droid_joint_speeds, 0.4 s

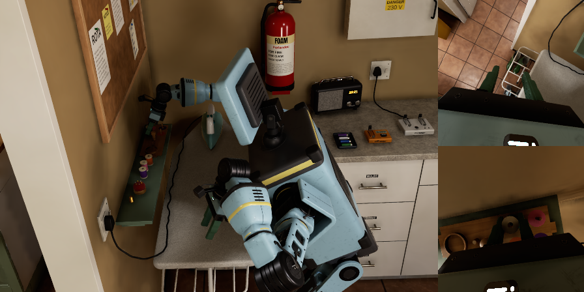R joints 133 60 -102 69 93 -69 8, 650 -510 1029, 45 0 -89, 1 -100 0, 29. L joints 156 76 -78 137 -71 110 -103, 332 337 1164, 41 11 -90, 26 -96 0, 50. Torso joints 403. Base. Camera 225 1388 2095, 5 -85 -52, -100 -2 -6

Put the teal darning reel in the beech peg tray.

[-0.02, 0.01, 0.00, 0.01, -0.01, 0.02, 0.00, 0.60, 0.00, 0.00, 0.00, 0.00, 0.00, 0.00, 0.00, 0.55, 0.000, 0.000, 0.000, 0.000]
